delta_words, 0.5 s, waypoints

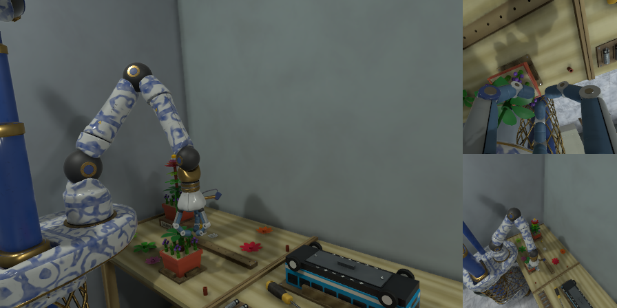R -148 445 1013, 0 100 -1, -14 -1 -99, 20, tips 0 -18 133, 16 9 133, -15 9 132. Base. Camera 599, -1 18 98, 100 6 0

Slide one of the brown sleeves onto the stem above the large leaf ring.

R left 2 down 18 away 2 tipaway 1 cw 1 close 1t500500499i500500500m500500500 B500500500
